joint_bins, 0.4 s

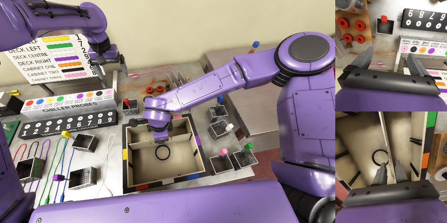R joints 113 17 66 121 80 76 -21, 334 1 89, 0 0 -100, 100 9 0, 26. L joints 139 2 13 75 11 -78 35, 591 180 217, 0 0 -100, 0 100 0, 94. Torso joints 699. Base. Head -6 57. Camera 120 -7 621, 54 -5 -84, -10 -100 0

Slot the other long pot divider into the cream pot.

140 139 137 125 141 143 127 71 128 128 128 128 128 128 128 255 128 128 128 128 128 128
